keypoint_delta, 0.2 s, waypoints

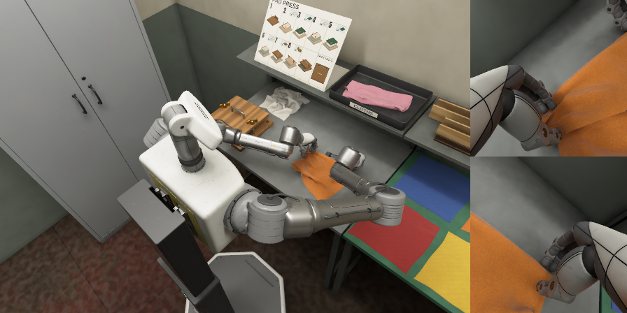R 363 1245 906, -3 100 -3, 66 4 75, 23, tips 15 31 134, 25 71 135, 7 70 135, -11 43 71. L 192 1252 1036, 1 100 1, -78 1 -63, 31, tips 14 -25 134, 25 -70 135, 7 -74 135, -10 -44 71. Base. Camera 2050, -10 76 64, 99 14 0

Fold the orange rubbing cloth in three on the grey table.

R500500500503500504497500497t500500500i500499500m500500500r500500500 L500495500503501503496501498t500498500i500497500m500500500r500500500 B500500500
